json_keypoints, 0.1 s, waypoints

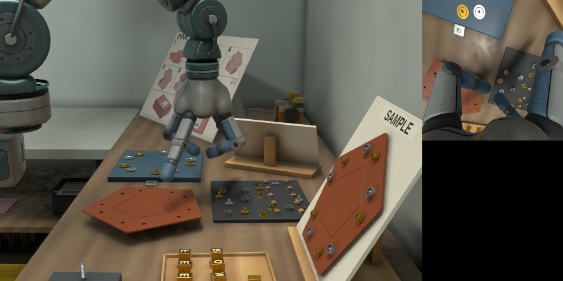R 472 -138 71, 1 1 -100, 59 -81 0, 14, tips 0 -16 128, 124 0 138, 0 16 128, -124 0 138. Base. Camera 81 -976 358, 42 87 -26, 90 -44 0
{"arm": {"points": [470.8, -139.3, 190.6, 462.3, -124.6, 70.7, 482.2, -151.7, 70.6], "thumb": [0.0, -16.3, 127.7], "index": [123.7, 0.0, 138.5], "middle": [0.0, 16.3, 127.8], "ring": [-124.2, 0.0, 137.9]}, "base": [0.0, 0.0, 0.000]}

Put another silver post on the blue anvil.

{"arm": {"points": [482.6, -182.5, 170.5, 473.8, -167.8, 50.6, 495.9, -193.4, 50.6], "index": [123.2, 0.0, 138.5], "middle": [0.0, 16.6, 127.8], "ring": [-124.4, 0.0, 138.3]}, "base": [1.0, 0.0, 0.000]}
